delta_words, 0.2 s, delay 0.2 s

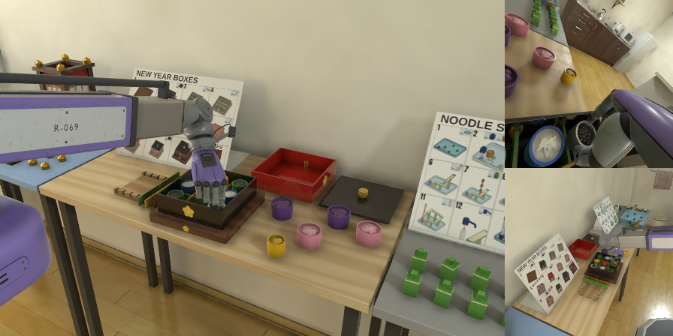R -87 550 885, 0 100 -3, 33 -3 -94, 21, tips 15 17 122, 15 71 123, 6 36 85, -8 30 76, -18 31 68. Base. Camera 619, 0 45 89, 100 0 0

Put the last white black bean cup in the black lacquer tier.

R left 1 away 1 ccw 2 open 1t500499500i500501500m500500499r500500499l501500500 B500500500
